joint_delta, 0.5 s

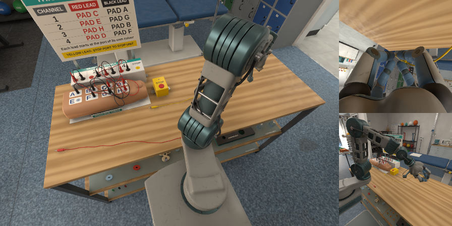R joints 12 49 2 122 -7 11 -69, 494 -441 1027, 45 -56 -70, 89 32 32, 14, tips 0 -15 156, 18 0 157, 0 18 157, -13 0 155. Torso joints 566. Base. Head -18 56. Camera 8 140 1526, 53 -17 -83, -31 -95 0

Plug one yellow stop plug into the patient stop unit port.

R442496439518444602735496t500499500i497500499m500497499r500500500 B500500500 E501500
